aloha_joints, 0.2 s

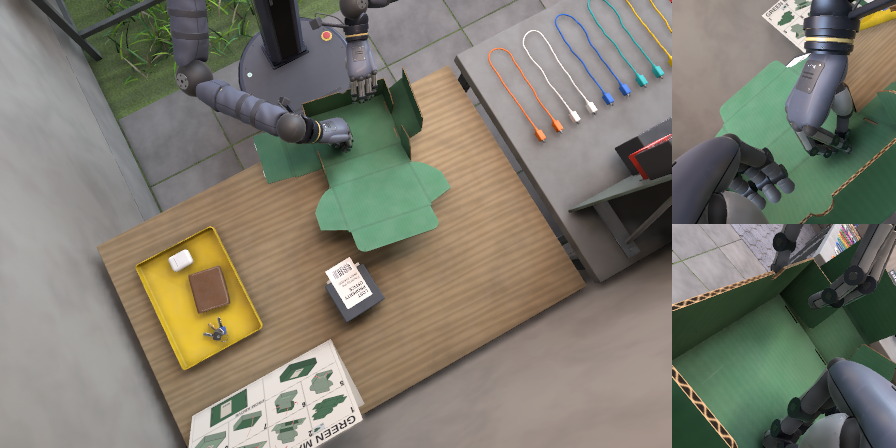R joints 39 29 -40 87 73 -70 -64, 559 -100 16, 23 6 -97, -1 100 6, 0, tips 10 42 121, 22 42 123, 3 52 125, -12 50 121, -28 52 109. L joints 41 29 -70 125 2 -77 61, 474 2 81, 31 -12 -94, -88 33 -33, 37, tips 15 -20 125, 21 -73 126, 4 -72 125, -13 -73 122, -28 -76 109. Torso joints 675. Base. Camera 927 -303 1174, -14 7 -99, 48 88 0
[0.718, 0.507, -1.222, 2.174, 0.031, -1.340, 1.058, 0.39, 0.015, -0.020, 0.125, 0.021, -0.073, 0.126, 0.004, -0.072, 0.125, -0.013, -0.073, 0.122, -0.028, -0.076, 0.109, 0.673, 0.497, -0.693, 1.511, 1.272, -1.220, -1.114, 0.00, 0.010, 0.042, 0.121, 0.022, 0.042, 0.123, 0.003, 0.052, 0.125, -0.012, 0.050, 0.121, -0.028, 0.052, 0.109, 0.675, 0.000, 0.000, 0.000]

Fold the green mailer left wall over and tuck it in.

[0.733, 0.495, -1.215, 2.145, 0.044, -1.329, 1.046, 0.38, 0.015, -0.021, 0.125, 0.022, -0.073, 0.126, 0.004, -0.072, 0.125, -0.013, -0.074, 0.122, -0.028, -0.076, 0.109, 0.660, 0.496, -0.700, 1.485, 1.270, -1.216, -1.137, 0.00, 0.010, 0.042, 0.122, 0.026, 0.051, 0.126, 0.004, 0.051, 0.125, -0.012, 0.051, 0.121, -0.028, 0.052, 0.109, 0.674, 0.000, 0.000, 0.000]
